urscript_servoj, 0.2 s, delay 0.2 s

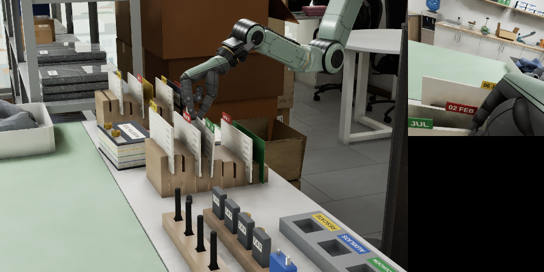R joints -49 22 92 -10 -66 42, 536 525 175, 3 39 -92, 96 23 13, 0, tips 15 48 147, 22 64 150, 8 52 78, -14 50 69. Torso joints 710. Base. Camera 286 1945 583, 15 -94 -31, -99 -16 -1
servoj([-0.8587, 0.3824, 1.5994, -0.1771, -1.1462, 0.7331])
rq_move(255)
set_thumb([0.015, 0.048, 0.147])
set_index([0.022, 0.064, 0.150])
set_middle([0.008, 0.052, 0.078])
set_ring([-0.014, 0.050, 0.069])
set_torso([0.710])
set_base([0.000, 0.000, 0.0000])

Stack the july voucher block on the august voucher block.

servoj([-0.8582, 0.3715, 1.5780, -0.1778, -1.1132, 0.7371])
rq_move(254)
set_thumb([0.027, 0.079, 0.132])
set_index([0.029, 0.031, 0.133])
set_middle([0.008, 0.055, 0.076])
set_ring([-0.014, 0.052, 0.068])
set_base([0.000, 0.000, 0.0003])
